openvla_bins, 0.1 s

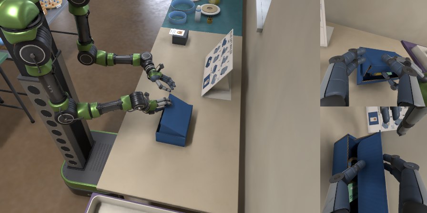R 39 -7 1466, 83 -6 56, 47 -49 -73, 38, tips 0 -28 146, 12 28 147, -12 27 147. L 59 -105 1474, 77 63 -7, -43 44 -79, 35, tips 0 26 146, 12 -26 147, -12 -25 147. Base. Camera 1243, -1 -66 -75

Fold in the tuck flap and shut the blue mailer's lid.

127 130 130 126 131 125 70 128 128 128 128 128 128 128 128 128 132 133 124 130 111 147 71 128 128 128 128 128 128 128 128 128 128 128 128
